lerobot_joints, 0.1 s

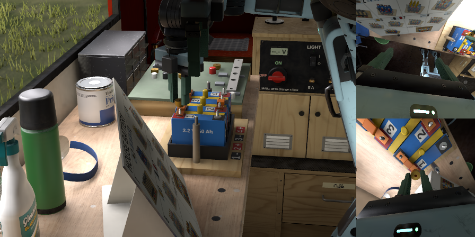R joints 114 -2 -88 77 95 -93 -161, 458 85 168, 0 0 -100, -87 49 0, 25. L joints 3 126 36 111 -51 92 -142, 375 339 345, 0 0 -100, 0 -100 0, 110. Torso joints 468. Base. Camera 228 1389 669, 16 -91 -39, -99 -17 -2
{"right_j1.pos": 113.8, "right_j2.pos": -2.1, "right_j3.pos": -88.2, "right_j4.pos": 76.9, "right_j5.pos": 94.9, "right_j6.pos": -93.0, "right_j7.pos": -161.3, "right_grip.pos": 22, "left_j1.pos": 3.3, "left_j2.pos": 126.5, "left_j3.pos": 36.4, "left_j4.pos": 110.8, "left_j5.pos": -51.2, "left_j6.pos": 91.8, "left_j7.pos": -142.0, "left_grip.pos": 100, "t1.pos": 467.7, "forward.pos": 0.0, "left.pos": 0.0, "turn_left.pos": 0.0}

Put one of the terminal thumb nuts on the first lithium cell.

{"right_j1.pos": 112.6, "right_j2.pos": -2.0, "right_j3.pos": -88.6, "right_j4.pos": 76.8, "right_j5.pos": 94.3, "right_j6.pos": -92.3, "right_j7.pos": -161.5, "right_grip.pos": 0, "left_j1.pos": 3.3, "left_j2.pos": 126.5, "left_j3.pos": 36.4, "left_j4.pos": 110.8, "left_j5.pos": -51.2, "left_j6.pos": 91.8, "left_j7.pos": -142.0, "left_grip.pos": 100, "t1.pos": 467.8, "forward.pos": 0.0, "left.pos": 0.0, "turn_left.pos": 0.0}
